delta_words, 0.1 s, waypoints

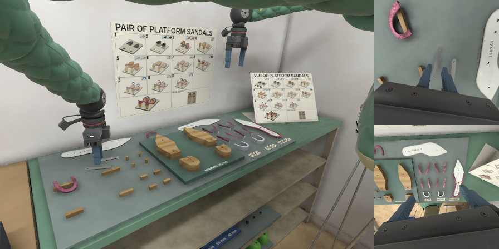R 222 104 1019, 0 100 0, 67 0 75, 110. L -285 391 636, 0 100 0, -19 0 98, 25. Camera 441, 2 37 93, 100 -4 0

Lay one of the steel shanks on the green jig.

R right 0 tipaway 0 L down 13 cw 1
